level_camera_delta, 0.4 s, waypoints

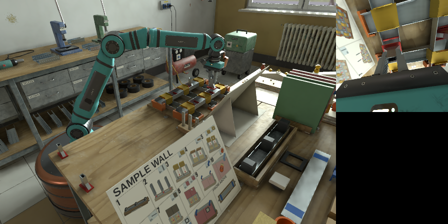R 250 523 1167, -1 100 0, -72 0 69, 22. Base. Camera 664, -2 53 85, 100 4 0

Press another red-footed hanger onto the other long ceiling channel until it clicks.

R502505502500500500478 B500500500
